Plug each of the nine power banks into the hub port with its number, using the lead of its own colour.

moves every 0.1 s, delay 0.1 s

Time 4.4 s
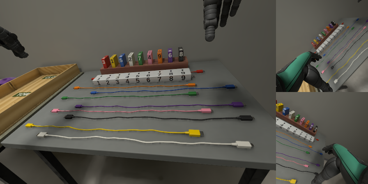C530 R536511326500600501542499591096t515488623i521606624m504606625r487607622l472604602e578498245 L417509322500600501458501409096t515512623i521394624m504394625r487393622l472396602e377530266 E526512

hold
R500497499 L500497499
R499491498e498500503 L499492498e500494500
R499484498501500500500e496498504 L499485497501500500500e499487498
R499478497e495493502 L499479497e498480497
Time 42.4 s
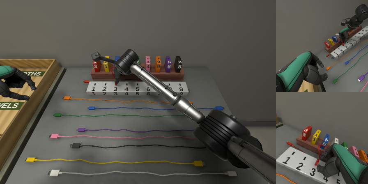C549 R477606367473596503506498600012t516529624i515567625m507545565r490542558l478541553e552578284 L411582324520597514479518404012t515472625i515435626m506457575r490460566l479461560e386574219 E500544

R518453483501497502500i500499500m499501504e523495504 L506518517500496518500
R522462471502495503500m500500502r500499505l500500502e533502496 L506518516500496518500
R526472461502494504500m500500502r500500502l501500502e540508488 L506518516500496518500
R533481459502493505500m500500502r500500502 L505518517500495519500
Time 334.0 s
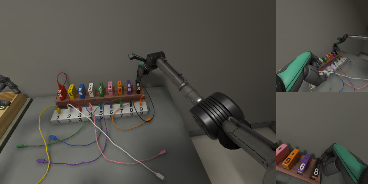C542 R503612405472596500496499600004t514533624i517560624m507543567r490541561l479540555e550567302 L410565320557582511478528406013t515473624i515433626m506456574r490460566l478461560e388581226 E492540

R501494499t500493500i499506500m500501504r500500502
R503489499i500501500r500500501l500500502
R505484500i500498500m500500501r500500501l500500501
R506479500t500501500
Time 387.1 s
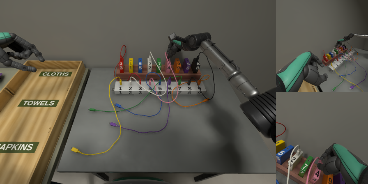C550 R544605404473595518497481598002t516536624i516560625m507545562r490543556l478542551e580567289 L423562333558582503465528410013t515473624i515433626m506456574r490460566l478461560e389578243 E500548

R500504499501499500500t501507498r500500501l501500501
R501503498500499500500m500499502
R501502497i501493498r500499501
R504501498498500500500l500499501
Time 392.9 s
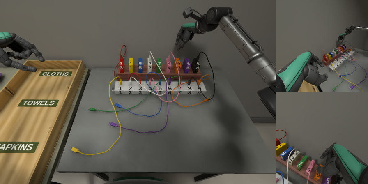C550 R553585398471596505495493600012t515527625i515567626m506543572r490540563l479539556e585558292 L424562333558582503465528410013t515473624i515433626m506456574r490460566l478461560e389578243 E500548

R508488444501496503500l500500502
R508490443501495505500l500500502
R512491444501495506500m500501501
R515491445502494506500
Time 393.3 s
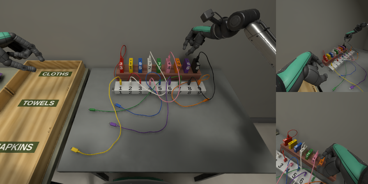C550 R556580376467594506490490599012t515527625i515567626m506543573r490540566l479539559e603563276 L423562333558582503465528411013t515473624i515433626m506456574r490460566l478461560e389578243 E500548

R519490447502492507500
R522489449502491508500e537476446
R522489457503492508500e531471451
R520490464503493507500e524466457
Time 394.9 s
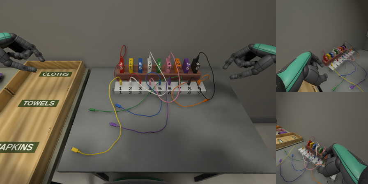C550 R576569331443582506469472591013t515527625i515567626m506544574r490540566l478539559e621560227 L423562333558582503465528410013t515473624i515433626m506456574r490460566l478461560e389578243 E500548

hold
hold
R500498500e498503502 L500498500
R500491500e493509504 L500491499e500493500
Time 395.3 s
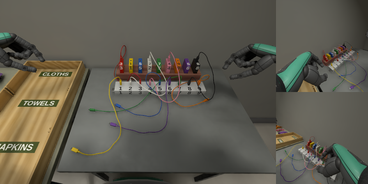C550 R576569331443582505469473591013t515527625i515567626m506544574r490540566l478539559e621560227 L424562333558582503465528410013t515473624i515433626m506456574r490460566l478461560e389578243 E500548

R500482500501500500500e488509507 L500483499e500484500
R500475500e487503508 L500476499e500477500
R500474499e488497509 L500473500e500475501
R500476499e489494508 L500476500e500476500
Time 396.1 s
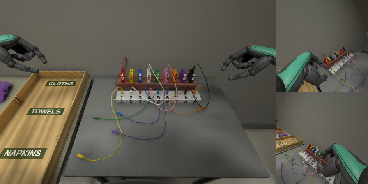C548 R576570334443582506469472591013t515527625i515567626m506544574r490540566l478539559e613576235 L424563337558582503465528410013t515473624i515433626m506456574r490460566l478461560e389580246 E500548

R500502500
hold
hold
L502506499501499504500t499497501i500503500
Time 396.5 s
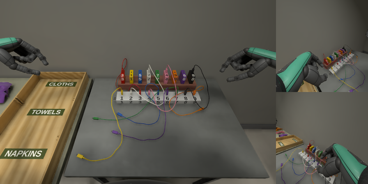C548 R576571334443582506469472591013t515527625i515567626m506544574r490540566l478539559e612576235 L424564337558582503465528410013t515473624i515433626m506456574r490460566l478461560e390579246 E500548

L505515500502499508500t500496500i501506499
L508525503503498513500t501484496i502517495m500500498r500500498l501500498
L510532507503498517500t500496499i500504499m500501500r499500500l501500500
L511535508503498519500t499503501i499495501m500500501r500500501
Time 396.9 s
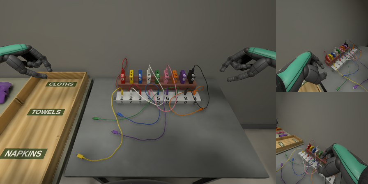C548 R576570334443582506469472591013t515527625i515567626m506544574r490540566l478539559e612576235 L425571338546589507464526410000t516464623i516445623m506456573r490460565l479461559e390580244 E500548

L511536505504497519500m500500501l500500501
L511536500504497519500
L511537494504497519500
L511537491504498519500
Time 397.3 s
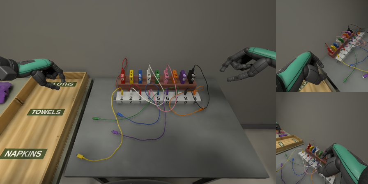C548 R576570334443582506469472591013t515527625i515567626m506544574r490540566l478539559e612576235 L429587339520597513461520410008t514470625i515437625m506456574r490460566l479461560e390581239 E500548

L511537491504498519500t501500500
L511537491504497519500
L511537492504497519500
L510537492504497519500
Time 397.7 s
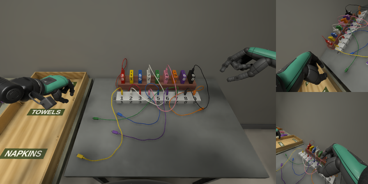C548 R576570334443582506469472591013t515527625i515567626m506544574r490540566l478539559e612576235 L433603336493598519460514410008t515470625i515437625m506456574r490460566l479461560e391582232 E500548

L510538491504497519500
L510538490504497520500
L510538490504497520500
L510538487504497519500
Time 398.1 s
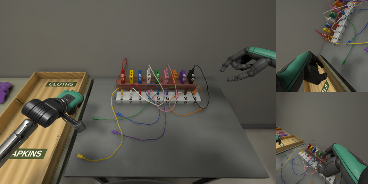C548 R576570334443582506469472591013t515527625i515567626m506544574r490540566l478539559e612576235 L437620332463590524461508408008t515470625i515437625m506456574r490460566l479461560e398588227 E500548

L510538481504498519500
L509537471504498518500
L508535462503498517500
L507532455503498514500
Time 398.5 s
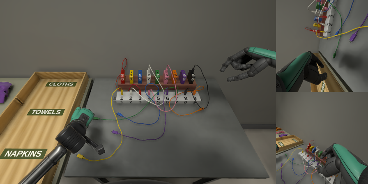C548 R576570334443582506469472591013t515527625i515567626m506544574r490540566l478539559e612576235 L440636320441576526462503407008t515470625i515437625m506456574r490460566l479461560e406592218 E500548

L506529452503499512500
L504527451502499510500
L503524454501499508500
L502519467501499506500
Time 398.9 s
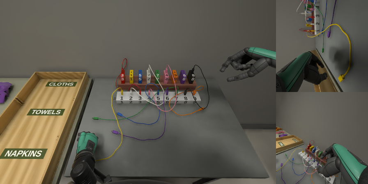C548 R576570334443582506469472591013t515527625i515567626m506544574r490540566l478539559e612576235 L441646303431567528464501407008t515470625i515437625m506456574r490460566l479461560e409590207 E500548

L501514481501499504500
L500508492
L500504497500500501500
L500501500500500501500
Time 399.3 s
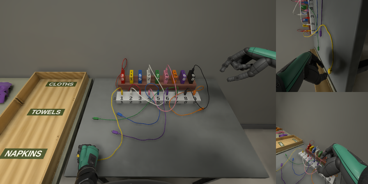C548 R576570334443582506469472591013t515527625i515567626m506544574r490540566l478539559e612576235 L441651295428563528465500407008t515470625i515437625m506456574r490460566l479461560e410588202 E500548

hold
hold
L499503498
L498507496500501500500
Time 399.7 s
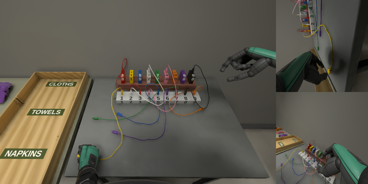C548 R576570334443582506469472591013t515527625i515567626m506544574r490540566l478539559e612576235 L441651295427563528465500406008t515470625i515437625m506456574r490460566l479461560e411589202 E500548

L498510496
L498511498499501500500
L499510499
L500508500
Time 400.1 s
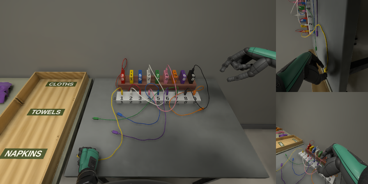C548 R576570334443582506469472591013t515527625i515567626m506544574r490540566l478539559e612576235 L441656294428563528463499407008t515470625i515437625m506456574r490460566l479461560e411589202 E500548

L500505500
L500502500
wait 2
Lt500494500i500504501
hold
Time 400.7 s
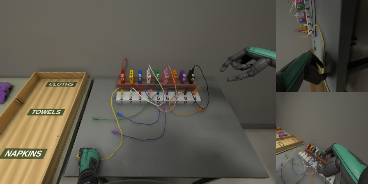C548 R576570334443582506469472591013t515527625i515567626m506544574r490540566l478539559e612576235 L441657294428563528463500407008t515470625i515437625m506456574r490460566l479461560e411589203 E500548

Li501505500
Lt500495500i501508500
Lt501496499i501507498r500500499
Lt501492497i502511496m500500498r500500498l500500498
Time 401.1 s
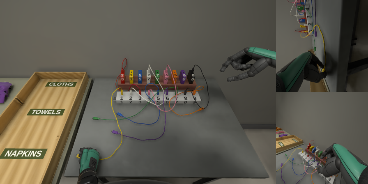C548 R576570334443582506469472591013t515527625i515567626m506544574r490540566l478539559e612576235 L441657294428563529463500407002t515465625i515439627m506456574r490460566l479461560e411589203 E500548

Lt502488495i503513494m500500497r500500497
Lt501489496i502513495m500500497r500500497l501500497
Lt501489497i502514496m500500497r500500497
Lm500500497r500500497l501499497
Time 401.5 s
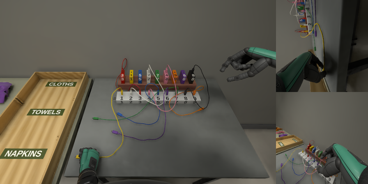C548 R576570334443582506469472591013t515527625i515567626m506544574r490540566l478539559e612576235 L441657294428563529463500407000t515463624i516441625m506456572r490460563l479461557e411589202 E500548

L499498499m500500497r500500497e496499502
L499492499
L500486500t501491497i502511496m500500497r500500497l500500498
L500483500t501494498i501507498m500500497l500500498
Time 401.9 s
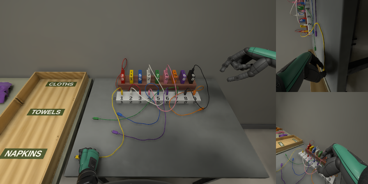C548 R576570334443582506469472591013t515527625i515567626m506544574r490540566l478539559e612576235 L441655294428563528463500407000t515463624i516443626m507456568r491460560l479460555e410588203 E500548

L500486500t501495498i501506498r499499499l500499499
Lr499498500l500499500
Lt501494499m500500501
L500500500r500499501l500500501
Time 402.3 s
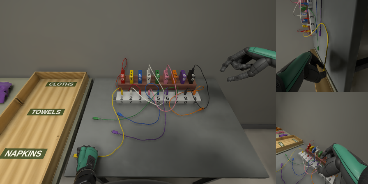C548 R576570334443582506469472591013t515527625i515567626m506544574r490540566l478539559e612576235 L441650294428563528463499407000t515464624i516443626m507456566r490459558l479459553e409587202 E500548

hold
L500503500
L500508500
L500513500
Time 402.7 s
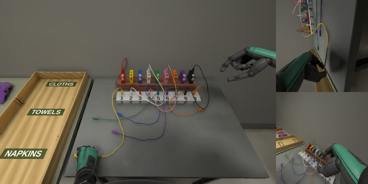C548 R576570334443582506469472591013t515527625i515567626m506544574r490540566l478539559e612576235 L441651294428563528463499407000t514464625i516443626m507456567r490458559l478459554e409587202 E500548

L500514500
L500511500
L500506499
hold
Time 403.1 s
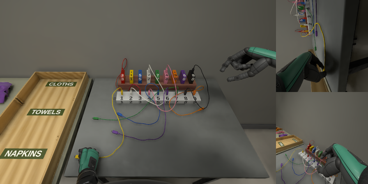C548 R576570334443582506469472591013t515527625i515567626m506544574r490540566l478539559e612576235 L441656294428563528463499407000t514464625i516443626m507456567r490458559l478459554e410589203 E500548

L500500500
hold
Lt501495498i501505498m500500501r500501501l501501501
Lt501500499i500500499m500501503r500500502l501501502
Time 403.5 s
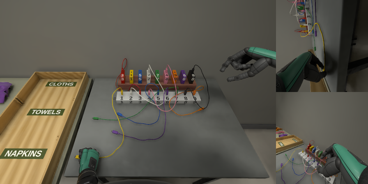C548 R576570334443582506469472591013t515527625i515567626m506544574r490540566l478539559e612576235 L441656294428563528463499407000t514464625i516443626m507456567r490458559l478459554e410589203 E500548

Lt500505500i499494500m500502504r500500502l500501504
Lt500507500i499492500m500502504r500500502l500501504
Lt500507500i499493500m500501503r500500502l500501504
Lt501504500r500500502l500500502
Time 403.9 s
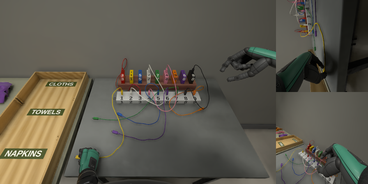C548 R576570334443582506469472591013t515527625i515567626m506544574r490540566l478539559e612576235 L441656294428563528463499407005t515468625i515438625m507458571r490459562l478461558e410589203 E500548

Li500499500m500499502r500500502
Lr500500502
hold
Lt500499500m499499501r500501501
L500497500r500501501
L500493500
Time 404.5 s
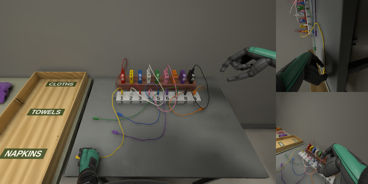C548 R576570334443582506469472591013t515527625i515567626m506544574r490540566l478539559e612576235 L441656294428563528463499407011t515472625i515434625m507457574r490459565l478461560e410589203 E500548

L500489500
L500488500
L500491500
hold
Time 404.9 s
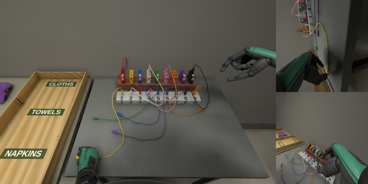C548 R576570334443582506469472591013t515527625i515567626m506544574r490540566l478539559e612576235 L441653294428563528463499407011t515471625i515434625m506457574r490460566l478461560e409588202 E500548

hold
hold
L499499500499499495500
L497498501498499490500
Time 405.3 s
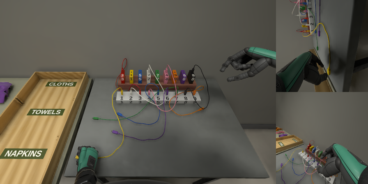C548 R576570334443582506469472591013t515527625i515567626m506544574r490540566l478539559e612576235 L441652294428563528463499407011t515471625i515434625m506457574r490460566l478461560e409587202 E500548

L495498501497498485500
L495498501496497483500
L495498501496497482500
L494498501496497481500e478485503
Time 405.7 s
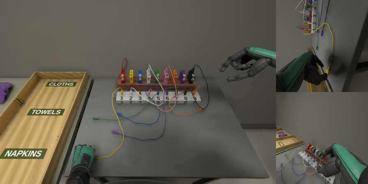C548 R576570334443582506469472591013t515527625i515567626m506544574r490540566l478539559e612576235 L440651294440577523466502406011t515471625i515434625m506457574r490460566l478461560e405584201 E500548

L494498501496497481500
L494498502495497481500
L494497502495497482500
L494498501495497482500
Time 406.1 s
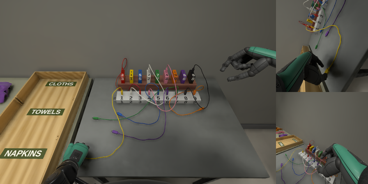C548 R576570334443582506469472591013t515527625i515567626m506544574r490540566l478539559e612576235 L438651294465593514472504404011t515471625i515434625m506457574r490460566l478461560e394575203 E500548

L494499501496497481500
L494499501496497481500
L494499501496497481500
L494500501495497482500
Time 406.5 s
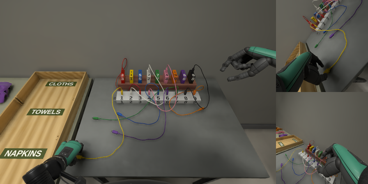C548 R576570334443582506469472591013t515527625i515567626m506544574r490540566l478539559e612576235 L436651294490599507477505403011t515471625i515434625m506457574r490460566l478461560e386567207 E500548

L494500501495497482500
L494500502496497481500
L494500501496497481500
L494500501495497481500
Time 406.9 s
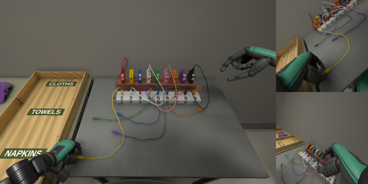C548 R576570334443582506469472591013t515527625i515567626m506544574r490540566l478539559e612576235 L435651295513599501481504402011t515471625i515434625m506457574r490460566l478461560e380560211 E500548

L494500501495497482500
L494501501495497482500
L495501500496498484500
L495500501497498487500
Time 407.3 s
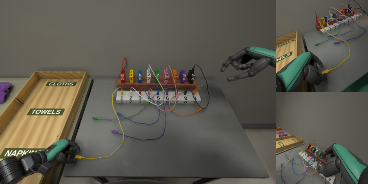C548 R576570334443582506469472591013t515527625i515567626m506544574r490540566l478539559e612576235 L433651295542591495487501401011t515471625i515434625m506457574r490460566l478461560e373549225 E500548

hold
L497501500499499497500
hold
Ll501500500
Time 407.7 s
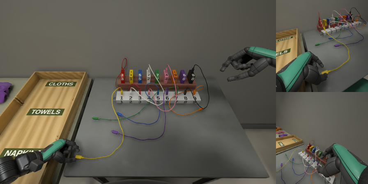C548 R576570334443582506469472591013t515527625i515567626m506544574r490540566l478539559e612576235 L432650295549587494488500401011t515471625i515434625m506457574r490460566l479461560e372547228 E500548

hold
L499501498499500499500l500501500
hold
L499502498t500499500i500502500
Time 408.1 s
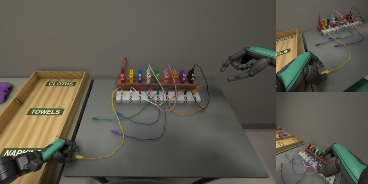C548 R576570334443582506469472591013t515527625i515567626m506544574r490540566l478539559e612576235 L432650295549587494488500401011t515471625i515434625m506457574r490460566l479461559e372547228 E500548

L498504498t500496499i500503499
L496507497t500492498i501507498m500500498r500500498l500499498
L496511496t500489497i501510497m500500497r500500497l501500497
L495513496m500500497r500500497l501499497
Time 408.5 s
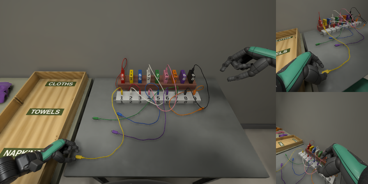C548 R576570334443582506469472591013t515527625i515567626m506544574r490540566l478539559e612576235 L432651295549587495488501401006t516468624i516438624m506457574r490460565l479461559e372547229 E500548

L495514496498499498500m500500497r500500497l501499497
L495514495t500509503i499492503m500500502r500500502l500500502
L495513494m500500502r500500502l500500504
Lr500499503l500500505
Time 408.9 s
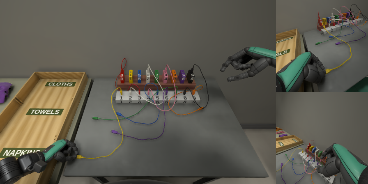C548 R576570334442581506469472591013t515527625i515567626m506544574r490540566l478539559e610576236 L430654297544590497488502401000t516461622i516444623m506457571r490460562l479460556e372551227 E500548

Lt496511502m500500502r500500502l500500503
hold
Lt498502500l500500499
Li499498500
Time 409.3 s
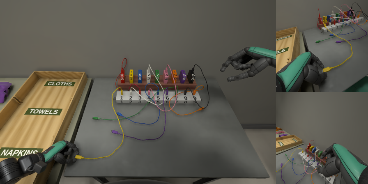C548 R576570334443582506469472591013t515527625i515567626m506544574r490540566l478539559e612576235 L431656295547588495488500401007t516470624i516438625m506457574r490460566l479461561e373551228 E500548

Lt498502501
Li499498500
Lt499496500i500504500
Lt500495500
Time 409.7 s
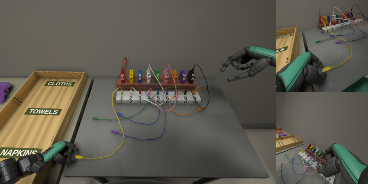C548 R576570334443582506469472591013t515527625i515567626m506544574r490540566l478539559e612576235 L431656295549587494488500401008t515469624i515436625m506457574r490460566l479461560e373550229 E500548

hold
Lt500495500i501505500
Lt500497499i501503499
Lt500490497i501509497m500500498r500500498l500500498
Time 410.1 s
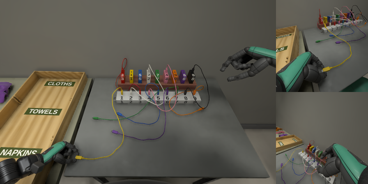C548 R576570334443582506469472591013t515527625i515567626m506544574r490540566l478539559e612576235 L431656295550586494488500401003t515466625i516439626m506457574r490460566l479461560e373550230 E500548

Lt501484494i502515494m500500497r500500497
Lt501482493i502517493m500500497l501500497
Lt501482493m500500497r500500497
Li503517494m500500497r500500497l501499497
